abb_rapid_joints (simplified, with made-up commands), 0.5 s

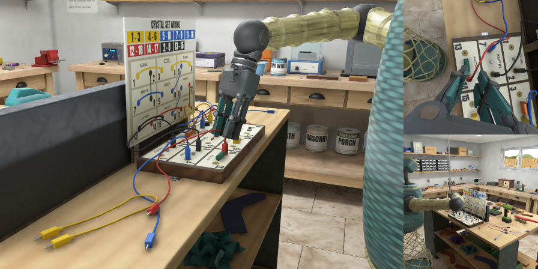R joints 105 54 79 133 -83 -65 -4, 546 -83 971, 6 33 -94, 99 -15 1, 24. Torso joints 604. Base. Camera 52 684 1219, 57 -77 -27, -80 -60 2
MoveAbsJ [104.6,53.7,78.8,133.0,-82.6,-65.1,-3.5], v10, fine, tool0;
g_MoveTo 24.1;
Set_torso [604.2];
Set_base [0.0,0.0,0.0];

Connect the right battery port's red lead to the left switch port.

MoveAbsJ [112.4,54.4,80.4,131.3,-73.4,-79.2,-6.0], v200, fine, tool0;
